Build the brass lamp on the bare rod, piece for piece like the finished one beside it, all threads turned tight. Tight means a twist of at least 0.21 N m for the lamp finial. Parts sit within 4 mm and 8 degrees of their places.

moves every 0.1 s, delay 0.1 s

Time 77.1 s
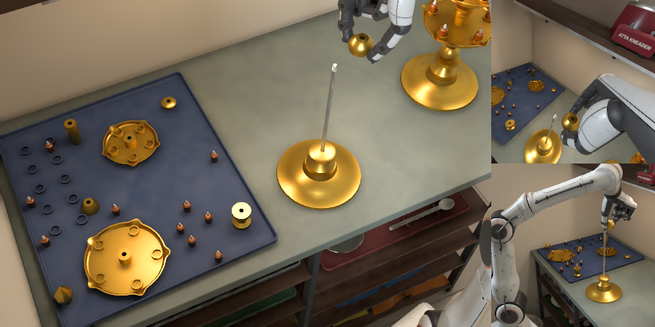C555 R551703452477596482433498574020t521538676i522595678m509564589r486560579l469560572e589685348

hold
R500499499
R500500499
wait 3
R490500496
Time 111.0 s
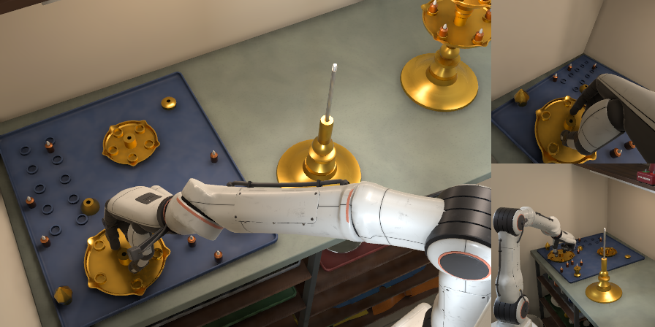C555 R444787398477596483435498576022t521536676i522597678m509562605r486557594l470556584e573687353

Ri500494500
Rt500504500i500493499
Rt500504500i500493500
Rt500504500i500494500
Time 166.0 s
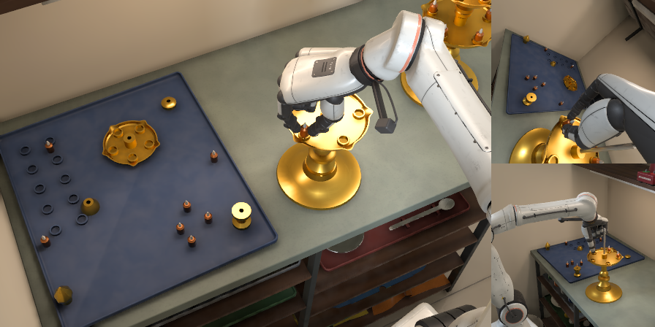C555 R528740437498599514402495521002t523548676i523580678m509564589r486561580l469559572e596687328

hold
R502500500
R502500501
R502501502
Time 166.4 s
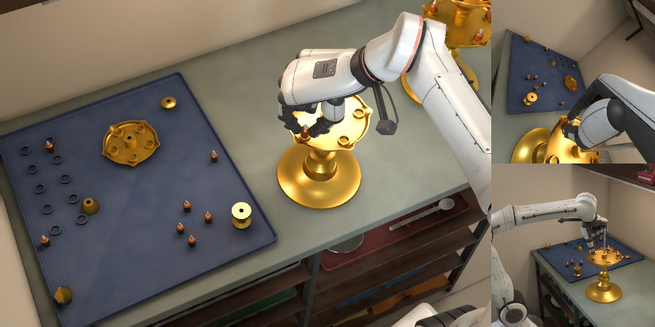C555 R529740437498599515402495520002t523548676i523580678m509564589r486561580l469559572e596687328

R500501502t500511497
R499500502
R498500501
R499500499
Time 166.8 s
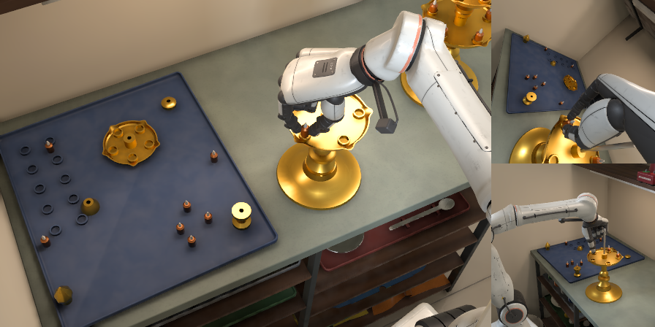C555 R528741437498599514402495521002t522548676i523580678m509564589r486561580l469559572e595687329

R500500498
R500500498
R501501499
R501502500
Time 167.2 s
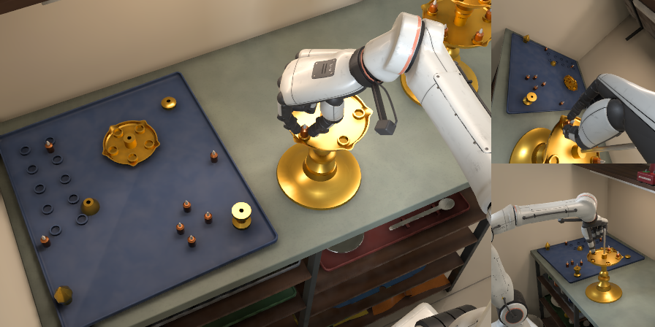C555 R528741437498599515402495521002t521548676i523580678m509564589r486561580l469559572e596687328

R501501500
hold
Rt502512497
hold
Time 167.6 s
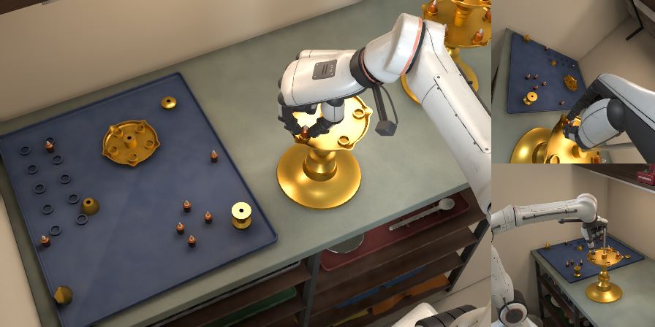C555 R528741437498599515402495521002t521549676i523580678m509564589r486561580l469559572e596687328

hold
R500501500
Rt502509498i501491497
Rt500503499i500497499
Rt500499500i500501500
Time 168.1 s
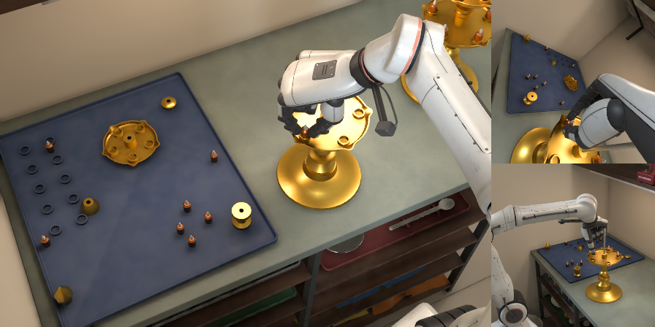C555 R528742437498599515402495521003t521548676i523581678m509564589r486561580l469559572e596687328

Rt500499500i500502500
Rt500499500i500502500
Rt500498500i500502500
R501500500i500502500
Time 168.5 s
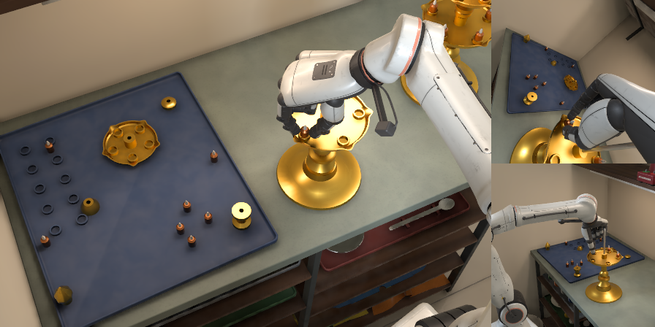C555 R528742437498599514402495521006t521545676i523583678m509564589r486561580l469559572e596687328

hold
R501498500i499503500
R500489500t500494500i498512500m500500503r500498505l500499502
R499478500t500491500i498513500m500498510l501497508
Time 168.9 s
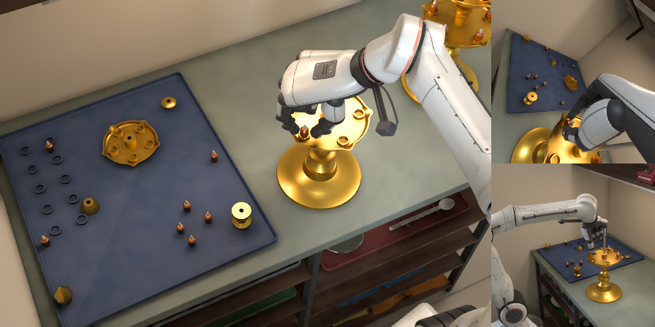C555 R528738437498599514402495521014t521542676i522591678m509563591r486559583l469558574e595687328

R495474499t500493500i499509500m500499507r501496506l500498505
R489478497500501501500m500497507r500498508l500499503
R480488496499503501500m499498506l501498504
R472498495497505502500r499501505
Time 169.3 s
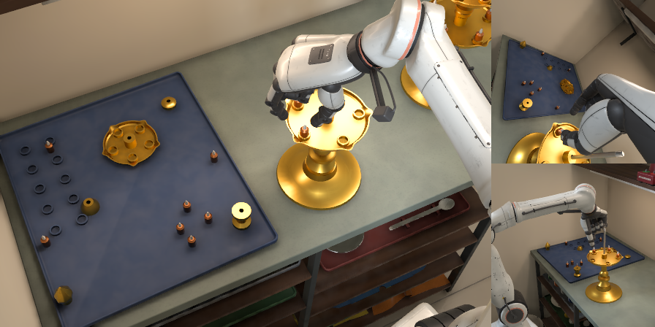C555 R523731436497599514403494523020t521537676i521597678m509560600r486557591l469556579e596687330

R463508493496507503500l501499504
R456515491496509504500m500501502r500500502
R451518490496510504500m500501502l500501502
R450517490496510505500m500501502
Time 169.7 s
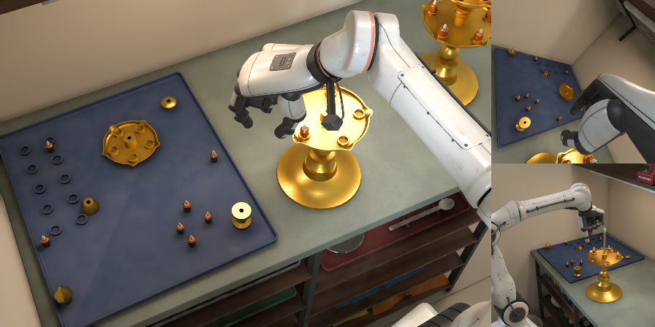C555 R504736432496600507407493536021t521536676i521598678m509560603r486557594l470555583e597686335

R451517490496510505500m500501502
R450518489496510505500m500502502
R450518489496510505500
R450518489496510505500
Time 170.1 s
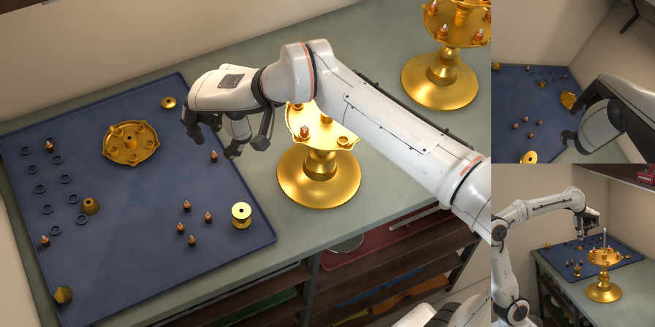C555 R480745427491600501415492552022t521536676i521598678m509562605r486557594l470555584e594685343

R451518490496510505500
R451518490496510505500
R451517490496510505500
R451518489496510505500
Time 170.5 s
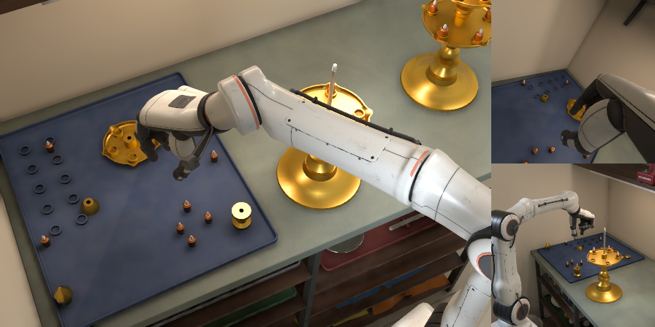C555 R460752423487599496423492563022t521536676i521598678m509562605r486557594l470555584e583685350

R451518489496510505500
R451518490496510505500
R451518490496510505500
R452517490496510505500
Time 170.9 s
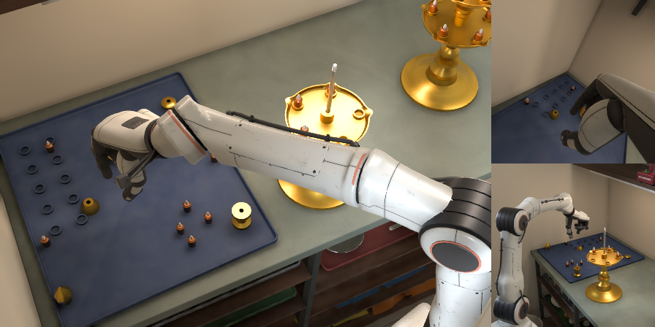C555 R438760418481598492434493575022t521536676i521598678m509562605r486557594l470555584e569688356

R451517489495510505500
R453518490496510505500
R459523490497508504500
R466526489498506503500
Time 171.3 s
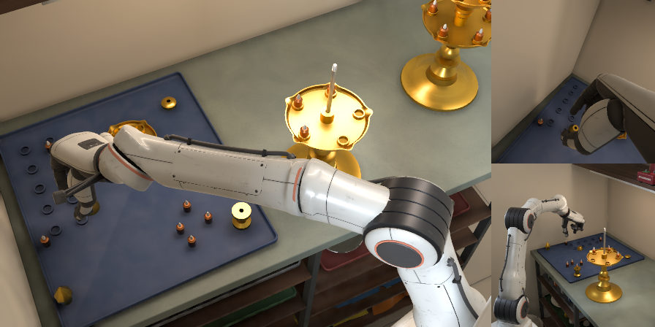C555 R417769413475596489445495584022t521536676i521598678m509562605r486557594l470555584e552694360

R477525491
R487519493500501502500
R495510497
hold
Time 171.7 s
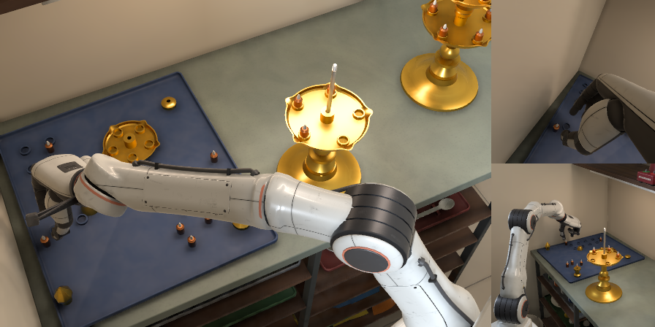C555 R409778410473596489448495585022t521536676i521598678m509562605r486557594l470555584e545698360

hold
hold
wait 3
R502498500
hold
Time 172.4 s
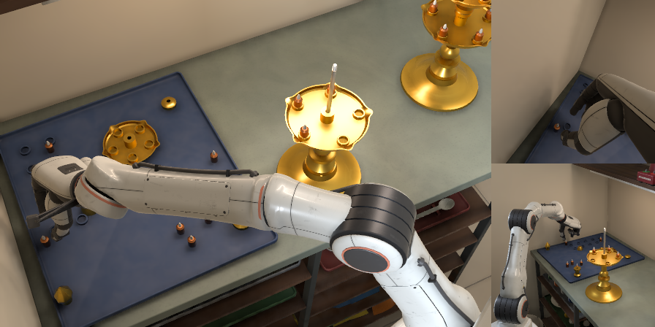C555 R409778410472595489448495585022t521536676i521598678m509562605r486557594l470555584e545698360

hold
hold
R496504496
R491510493500501500500
R490517493
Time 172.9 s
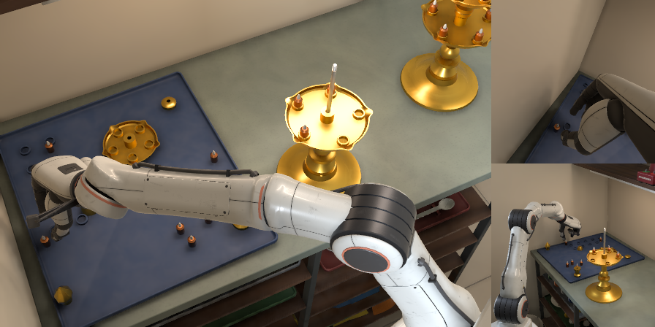C555 R408779409472595489448495585022t521536676i521598678m509562605r486557594l470555584e543699360

R493520495
R496519497
R498515498
R500506499
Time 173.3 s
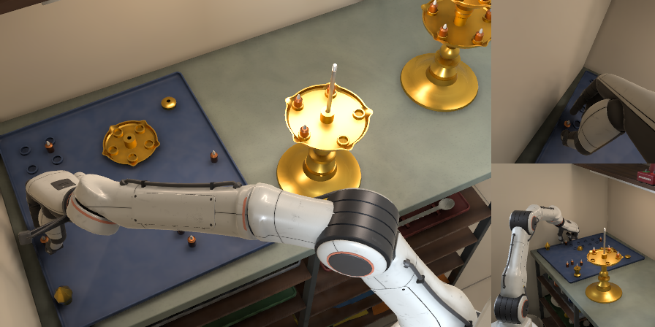C555 R405788407473596489449495586022t521536676i521598678m509562605r486557594l470555584e539702360

hold
R502498500
Rt501502500i500497500
R501499500t501505500i500495500
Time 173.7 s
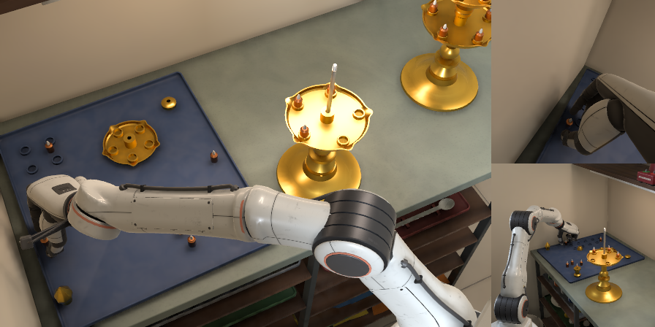C555 R405789407472595489449495586020t521538676i522596678m509562605r486557594l470555584e539702360

Ri500495500
Rt500504500i500494500
Rt500503500i500494500
Rt499503500i500494500
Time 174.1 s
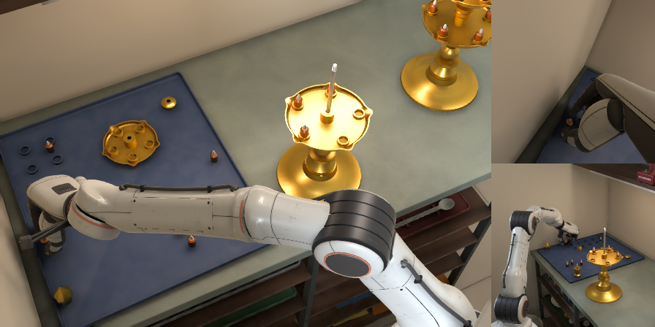C555 R404789407472595489449495586012t522542676i522590678m509562605r486557594l470555584e539702360

Rt499503500i500494500
Rt500504500i501494500
Rt500504500i501494500
Rt500504500i501494500
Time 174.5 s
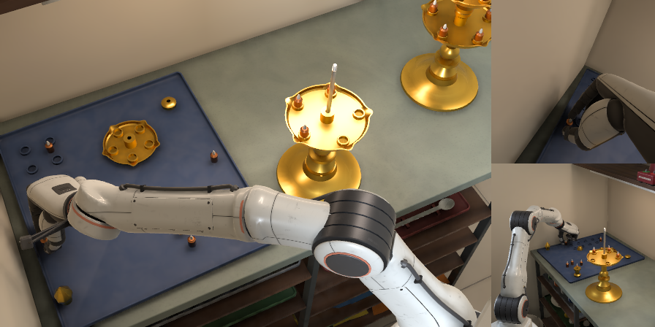C555 R404789407472595489449495586004t521547676i523583679m509562605r486557594l470555584e539702360

Rt500504500i500494500
Rt500503499i500495498m500500499r500500499
Rt501508497i501491496m500500496r500500496l501501497
Rt501513496i502488495m500499495l501501496
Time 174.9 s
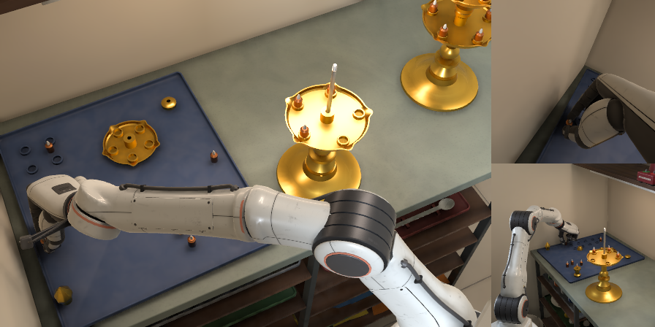C555 R404789407472595489449495586002t521547676i523580678m509562603r486557591l470556582e539702360

Ri502489496m500500495r500500496
Ri502489496m500500495r500500496l501501496
Rm500500496r500500496
Rm500500496r500501496l500501497
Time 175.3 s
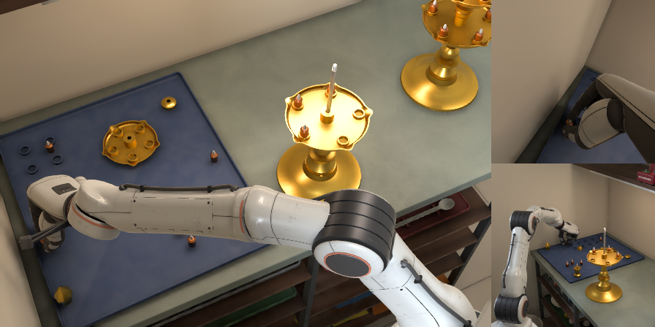C555 R404789407472595489449495586002t521548676i523580678m509562597r486557586l470557578e539702360

Rm500500496r500501496l500501497
hold
Rm500500496r500501496l500501497
R501497500
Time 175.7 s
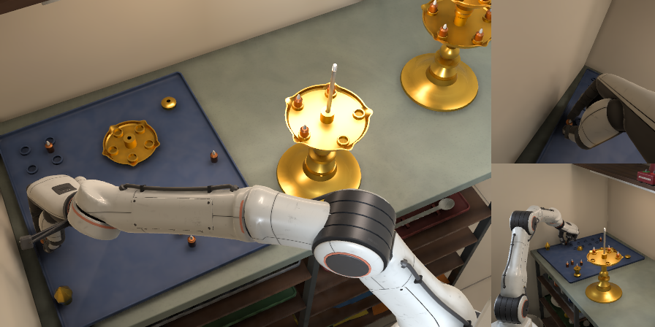C555 R404789407472595489449495586002t521548676i523580678m509562593r486558583l470558575e539702360

R502487500m500501496r499501497l500501497
R504476500
R510468501m500501498r499502499
R518467503
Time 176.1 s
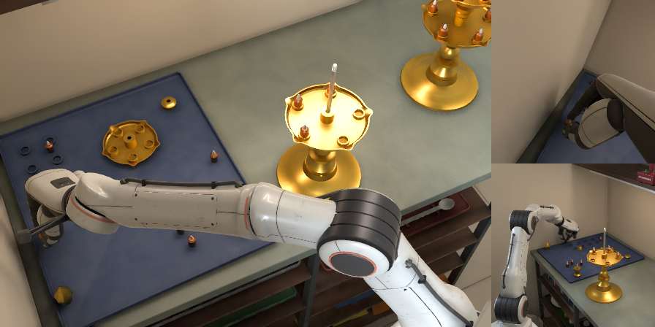C555 R406780407472595490449494586002t521548676i523580678m509564590r486559580l469559572e543699360

R529467506500501500500
R538468507r500502499
R543468507
R544468507
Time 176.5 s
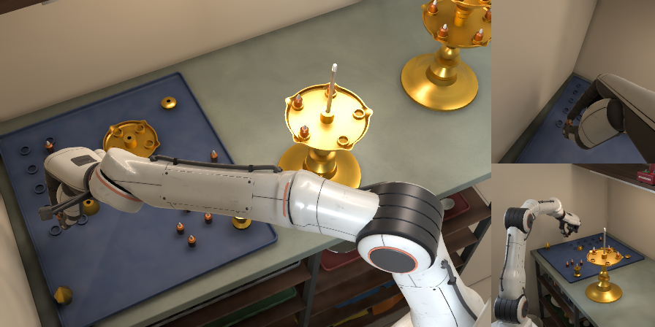C555 R421767410471595490450494586002t521548676i523580678m509564589r486561579l469559572e557692357

R545467508
R545467508
R544468508
R544468508
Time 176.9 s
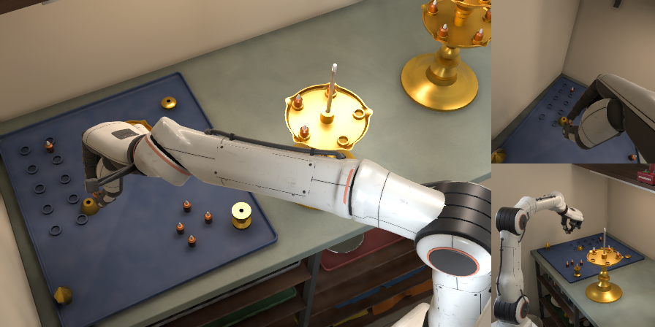C555 R440752414471595490450494586002t521548676i523580678m509564589r486561579l469559572e575687353

R544468508500501499500
R545467508
R545467508
R544467508
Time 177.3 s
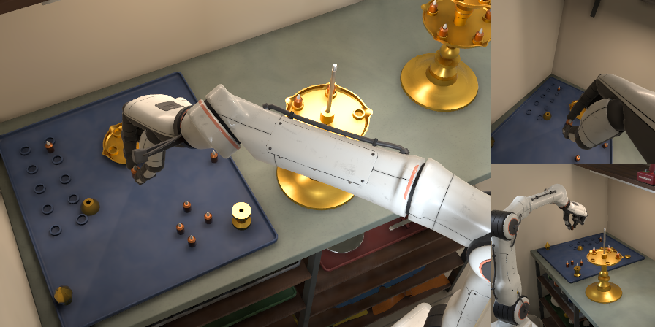C555 R461737417471595490451493587002t521548676i523580678m509564589r486561579l469559572e589685347

R544468508
R545468508
R544468509
R544467509
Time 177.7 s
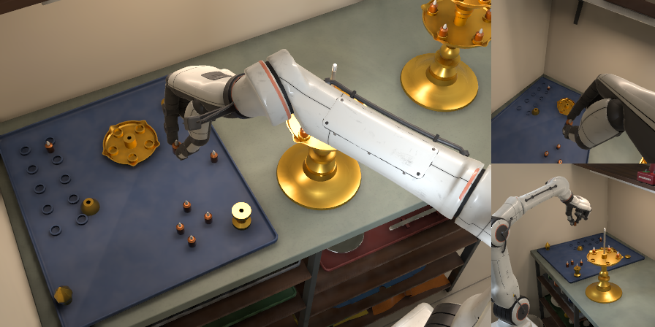C555 R478725420470595490451494587002t521548676i523580678m509564589r486561579l469559572e599686339

R544467508499501498500
R545467508
R545467509
R544468509500500499500
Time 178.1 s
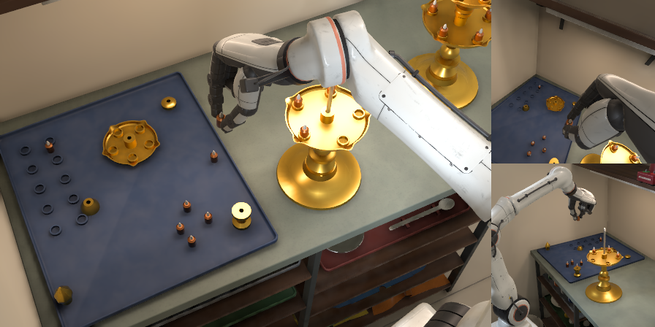C555 R500709424471595490451494587002t521548676i523580678m509564589r486561579l469559572e603687332

R543468509
R544468509
R545470510
R546474511500501499500
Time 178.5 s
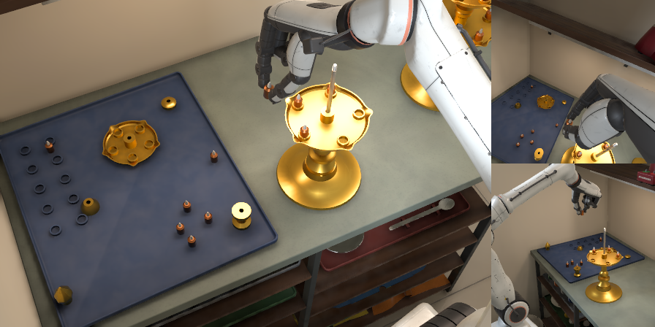C555 R517697427471595490451494587002t521548676i523580678m509564589r486561579l469559572e600688327

R547482514
R547492517
R546505521
R541517522499500498500
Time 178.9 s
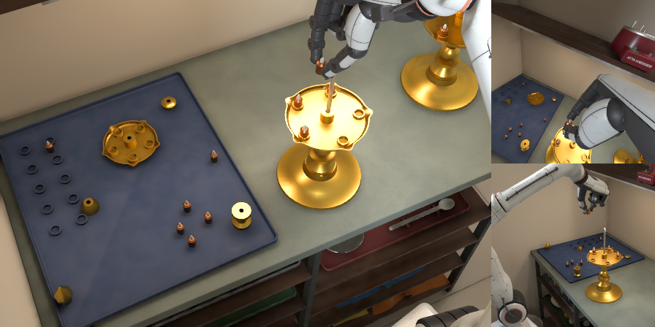C555 R537693434470595491452493588002t521548676i523580678m509564589r486561579l469559572e593688326

R537529523
R533537523
R529543523500501499500t502513497
R526544522
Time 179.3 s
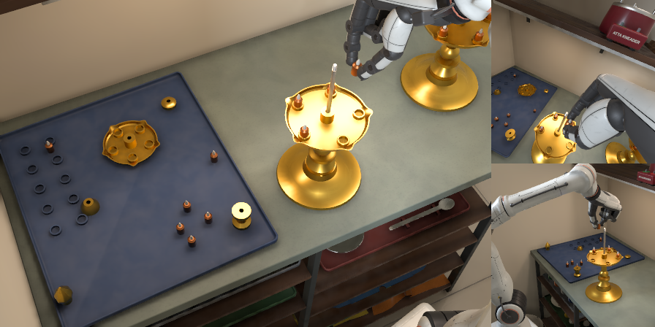C555 R553710445471595490452494588002t522548676i523580678m509564589r486561579l469559572e589687327

R524543520
R522542519
R516540515
R509537509
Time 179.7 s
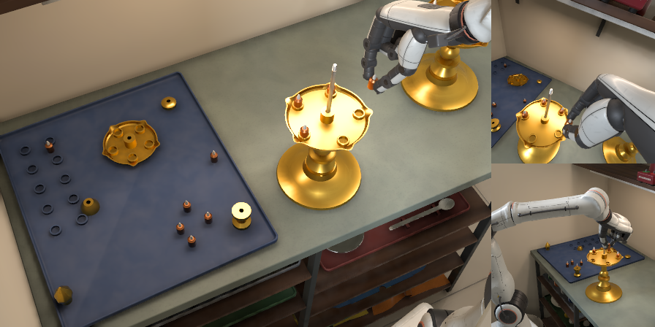C555 R561729453471595490452495588002t522549677i523580678m509564589r486561579l469559572e587687331

R501531503
R497524499
R497513498
hold
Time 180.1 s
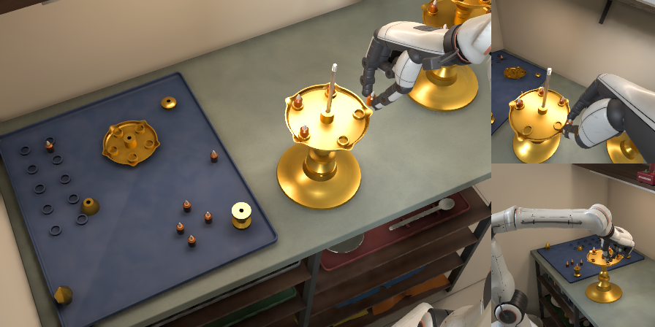C555 R560737453471595490452495588002t522549677i523580678m509564589r486561579l469559572e587687330

hold
hold
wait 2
R499500499
hold
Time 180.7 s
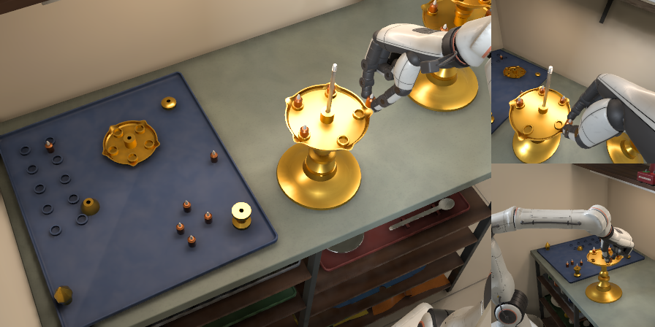C555 R560737452472595490453495588002t522549677i523580678m509564589r486561579l469559572e587687329

hold
hold
R494502497
R489504495
R489505495
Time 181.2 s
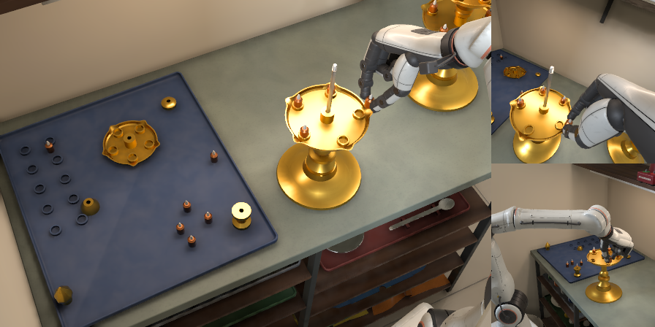C555 R558738452471595490453495588002t522549677i523580678m509564589r486561579l469559572e588687328

R493505496
R497504498
R500502500
hold
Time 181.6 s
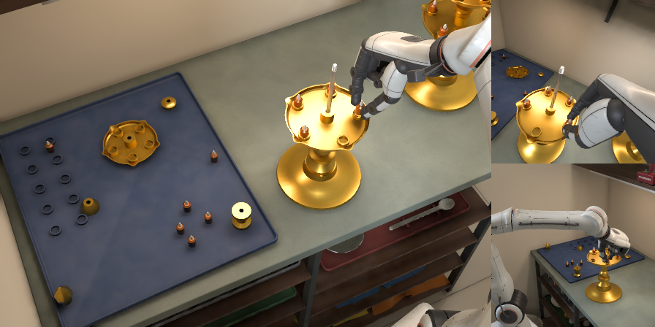C555 R556740450472595490453495588002t522549677i523580678m509564589r486561579l469559572e588687327

R501501500
R500501501
hold
R499500501
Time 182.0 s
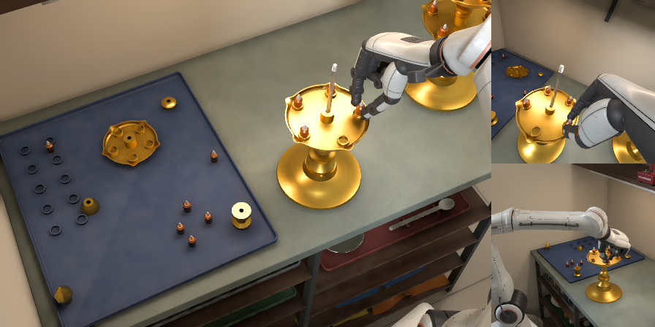C555 R556740451472595490453495588002t522549677i523580678m509564589r486561579l469559572e588687327

R499500500
R499500499
R500500498
R501500498
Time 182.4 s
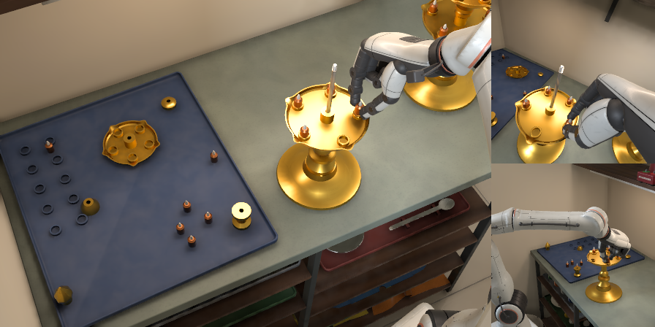C555 R555740451472595490453495588002t522549677i523580678m509564589r486561579l469559572e588687327

R502501499
hold
R501500502
hold
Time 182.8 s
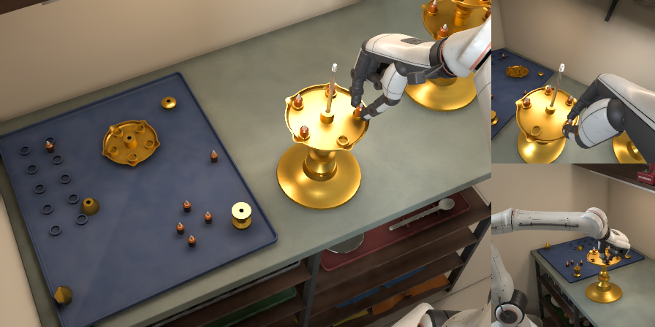C555 R556741451472595490453495588002t522549677i523580678m509564589r486561579l469559572e588687327

R499500502
R498501501
R498501499
hold
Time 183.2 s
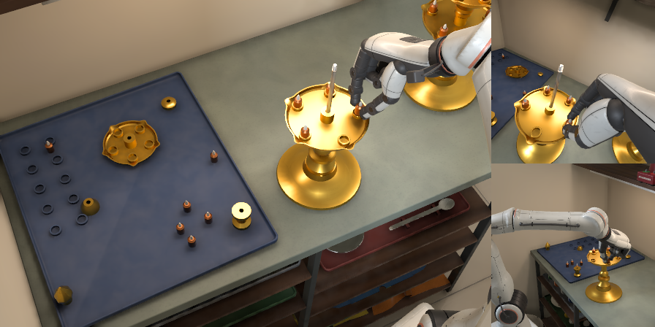C555 R555741451472595490453495588002t522549677i523580678m509564589r486561579l469559572e588687327

R500500498
hold
R501501499
R501501500
